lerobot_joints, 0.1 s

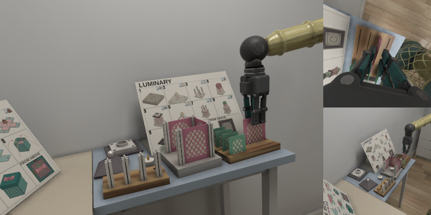R joints 122 50 64 121 107 80 -26, 620 -185 113, 0 0 -100, -100 0 0, 20. Torso joints 494. Camera 30 365 335, 92 -33 -20, -36 -93 -10
{"j1.pos": 121.8, "j2.pos": 49.9, "j3.pos": 64.4, "j4.pos": 120.6, "j5.pos": 107.1, "j6.pos": 79.8, "j7.pos": -25.6, "grip.pos": 18, "t1.pos": 493.9}

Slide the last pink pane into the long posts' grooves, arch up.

{"j1.pos": 121.8, "j2.pos": 49.9, "j3.pos": 64.4, "j4.pos": 120.6, "j5.pos": 107.1, "j6.pos": 79.8, "j7.pos": -25.6, "grip.pos": 0, "t1.pos": 493.9}
